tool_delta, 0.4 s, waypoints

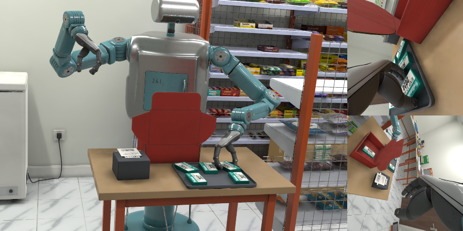R -311 296 1818, -15 88 -45, 95 0 -32, 40, tips 15 20 124, 21 74 126, 4 75 125. L 261 642 1822, 20 90 -39, 84 4 53, 64, tips 14 -7 124, 21 -86 126, 4 -86 126. Base. Camera 1462, 2 24 97, 100 -7 0

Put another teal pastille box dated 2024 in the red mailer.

R500500500t500500500i500500500 L500501500500500500489t501494500i500504500m500507500 B500500500
